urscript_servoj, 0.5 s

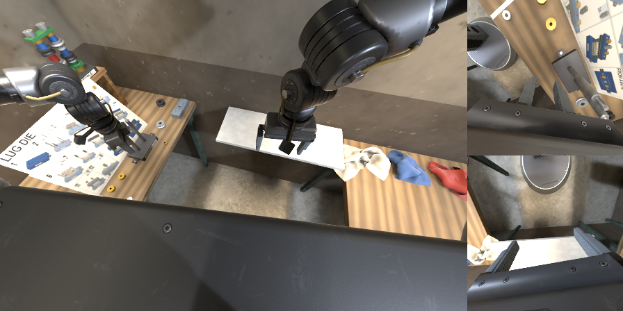R joints 121 11 -113 131 -58 13 -153, 375 -95 298, 0 0 -100, 0 100 0, 110. L joints 97 69 -115 115 -72 -5 81, 400 461 156, 0 0 -100, 80 60 0, 34. Torso joints 872. Base. Camera 114 8 700, 48 6 -88, 12 -99 0
servoj([2.1193, 0.1959, -1.9688, 2.2877, -1.0136, 0.2318, -2.6632]) # right
rq_move(0) # right
servoj([1.6967, 1.2060, -2.0066, 2.0097, -1.2640, -0.0891, 1.4174]) # left
rq_move(176) # left
set_torso([0.872])
set_base([0.000, 0.000, 0.0000])

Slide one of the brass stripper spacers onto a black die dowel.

servoj([2.1180, 0.1947, -1.9693, 2.2861, -1.0135, 0.2316, -2.6639]) # right
servoj([1.6183, 0.9028, -2.0094, 1.6391, -1.1703, 0.0072, 1.4108]) # left
set_base([0.000, 0.000, -0.0001])
